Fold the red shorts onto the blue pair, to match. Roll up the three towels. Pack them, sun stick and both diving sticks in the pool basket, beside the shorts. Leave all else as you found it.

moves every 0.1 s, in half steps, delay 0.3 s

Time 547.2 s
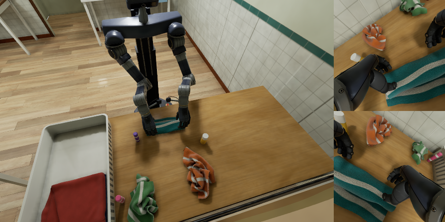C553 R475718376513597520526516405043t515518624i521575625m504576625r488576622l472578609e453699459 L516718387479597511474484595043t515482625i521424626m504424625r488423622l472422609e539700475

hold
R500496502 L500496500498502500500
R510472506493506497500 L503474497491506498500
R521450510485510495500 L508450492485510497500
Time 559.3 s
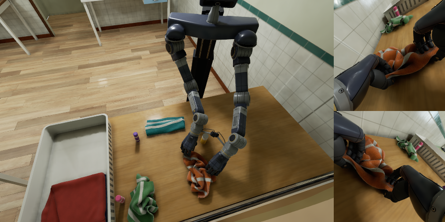C553 R534731340507599486438494422023t515528624i521565625m504565625r487563622l472563609e539691446 L559729317487599497570512571010t516466624i521442625m504439625r487438622l472438609e614679407

R500506502502500500500t500506500i500495500m500495500r500495500l500494500 Lt500493499i500507499m500505500r500506500l501505500
Rt500506500i500494500m500495500r500494500l501494500 Lt500492499i500508498m500506500r500506500l500505500
Rt500507499i500493499m500495500r500494500l501494500 Lt500496498i500505498m500506499r500506500l500505500
Ri500492499m500495500r500494500 L501504504502500498500m500507499r500507499l500504500
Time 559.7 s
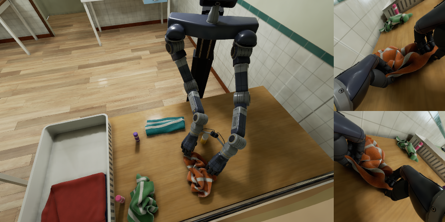C553 R534731340507599486438494422015t515532625i521562626m504561625r487557622l472556610e539691446 L559729317489599498570510571005t515465626i521446627m504444626r487444622l472444609e613678406

Rt500504499i500497499m500495500r500494499 Lt500487497i499507498m500503498
Rm500494500 Lt501474492i499511496m501505497r501504499
Rm500494500 Lt503463485i498517492m501507495
Rt500507498i500496499m500499499r501500500l500503500 Lt504462482i497520491m501509495
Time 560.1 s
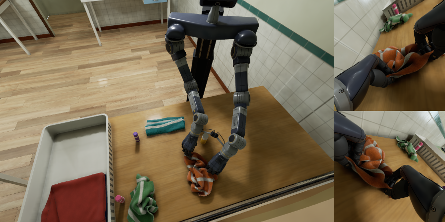C553 R534731340507599487438494422010t515533626i521559627m504557626r487551622l473549610e539691446 L559729317489599498570509571004t515468626i521450626m504449626r487450622l472450609e613678406

Rt501519494i499490497m500497497l500502500
Rt503530489i499484494m500494496
Rt504536484i499481492m501491496
Rm501490496
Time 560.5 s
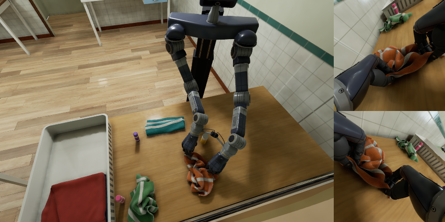C553 R534731340507599487438494422008t515533625i521558626m504554625r488549622l473551610e539691446 L559729317489599498570509571001t516464626i522448626m504448626r487451622l472451609e613678406

hold
R499506504 L501502504
R499496506498502500500 L501494504501500504500
R499484506497504503500 L501486506499498506500
R501472506495506505500 L503476505499498506500
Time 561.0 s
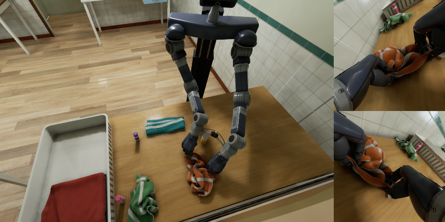C553 R534731340507599487438494422004t514537625i522557626m504555626r488549622l473551610e539691446 L559729317489599498570509571001t516464626i523448626m504448626r487451622l472451609e613678406

R501464506493504506500 L503468503500498508500
R501464506495504505500 L501464504500498508500
R499462504495504505500 L501464504499500506500
R499460504495504503500 L501464504499500506500e514496499
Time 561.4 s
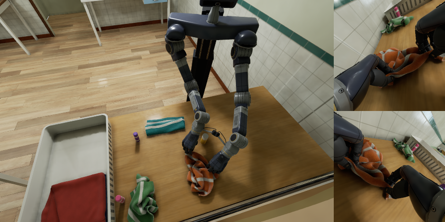C553 R534725340504598483436489424003t514537624i522556626m504555626r488550622l473551610e540691447 L559724317484599498569512572001t516464626i523448626m504448626r488453622l472451609e615679407

R499460504495504503500 L501462504498498509500e514498499
R501456506491502506500 L503458503496498509500
R501454506490502508500 L503456505492500512500t503464483
R499452506488500509500 L503452505490502512500
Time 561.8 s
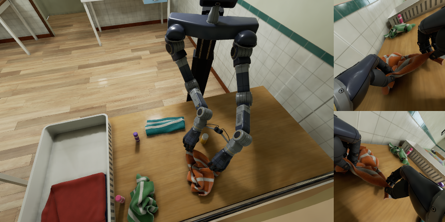C553 R534717341500598479434484427003t514538624i522557626m504555626r488550622l473551610e542691448 L559717317479598497567517572001t516463625i523447626m504447626r488453622l472451609e618680408

R499448506486500509500 L503448503490500512500
R500448508488500509500 L503446505490500512500
R502446508488500509500 L503446505490502512500
R501446506486498509500 L505444505490502512500
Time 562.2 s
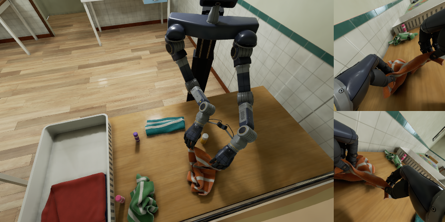C553 R534706341493595470435473429003t514538624i522557626m504555626r488550622l473551610e542692450 L560706317470595491565528571001t516463625i523447626m504447626r488453622l472451609e621682410

R502446508486498509500e507498505 L505444505490500512500
R500446508488500509500 L503444505490500512500
R500446508488500509500 L505444505490502512500
R502446510486498509500 L506446507490502512500
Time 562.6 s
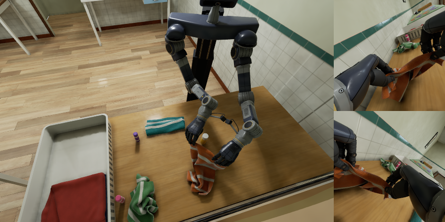C553 R535694342487591460438461432003t514538624i522557626m504555626r488550622l473551610e543692451 L561694318461591484562539568001t516463625i523447626m504447626r488453622l472451609e623683411

R502444510486498509500 L506444507488500513500
R501444512488500509500 L506444509488500513500
R501446512488500509500 L506448509490502510500e510496498
R500468508 L503468505495502507500
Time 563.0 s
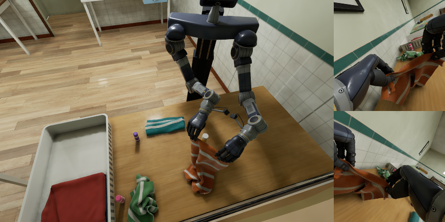C553 R535682343481585451441451436003t515538624i522557626m504556626r488550622l473551610e543692452 L562681319452585477559550564001t516463625i523447627m504447626r488453622l472451609e624684412

L500488502498500502500
R496498501
hold
hold
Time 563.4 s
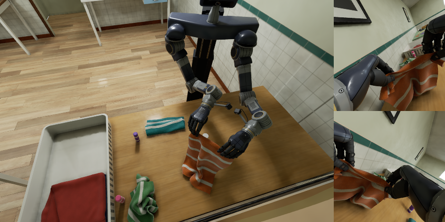C553 R536675344478582447444445439003t515538624i522557626m504556627r488550622l473551610e544692451 L562674320447581474556556561001t516463625i523447627m504447626r488453621l472451609e626684412

hold
R497498505 L500498502
R497492503e500494502 L500492502e500490498
R497484503e500484502 L500482502e500480498
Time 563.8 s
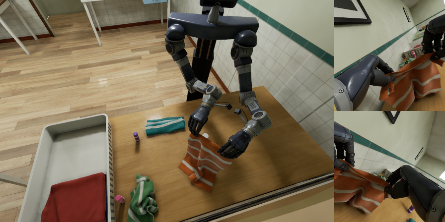C553 R536674344478582447444445439003t515538624i522557626m504556627r488550622l473551610e544691451 L562674319447581474556556561001t516463625i523447627m504447626r488453622l472451609e626684412

R497474503e500474500 L500472502e500470498
R497464505e500466500 L498464502e500462498
R497456505e500460498 L498456502e499456496
R497450503e501456496 L500450502e499454494
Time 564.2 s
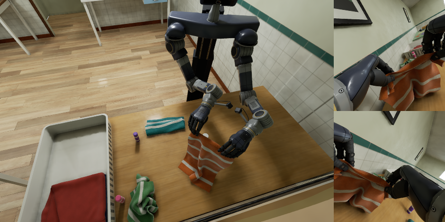C553 R536671344478582447444445439003t515538624i522557626m504556627r488550622l473551610e544688451 L562670320447581474556556561001t516463625i523447627m504447626r488453621l472451609e626680412

R497452503e501456496 L500452500e499454496
R497456503e500458498 L500456500e499456496
R497458503e500460500 L500458502e500458498
R497460503e500460500 L500458502e500458498
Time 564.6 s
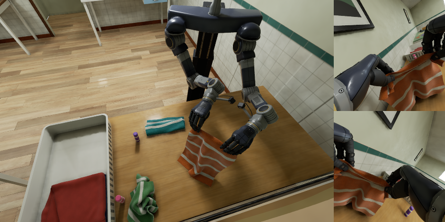C553 R536660344478582447444445439003t515538624i522557626m504556627r488550622l473551610e545678451 L562660320447581474556556561001t516463625i523447627m504447626r488453621l472451609e626671412

R497458503e500460500 L500458500e500456498
R497460503e498460500 L500460500e500458498
R497460503e498460500 L498458502e500458498
R497462503e498462500 L498460502e500458498
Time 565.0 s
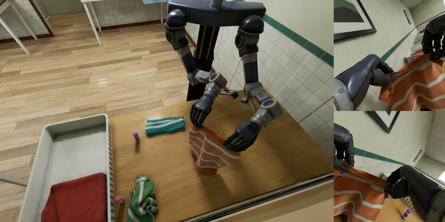C553 R536651344478582447444445439003t515538624i522557626m504556627r488550622l473551610e545669451 L562651320447581474556556561001t516463625i523447627m504447626r488453621l472451609e626661411

R497460503e500460500 L500458502e500458498
R497462503e498460500 L500460502e500458498
R499460504e498460500 L500458500e500456498
R499458504e498460498 L500458500e499456496
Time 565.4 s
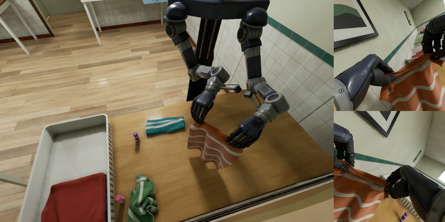C553 R535642344478582447444445439003t515538624i522557626m504556627r488550622l473551610e545660451 L562642320447581474556556561001t516463625i523447627m504447626r488453621l472451609e626652411

R497460503e500460500 L498460502e498458498
R495460503e500460500 L498460502e498458498
R497460505e498460500 L500458502e500458498
R497458505e498460498 L500456502e500456498
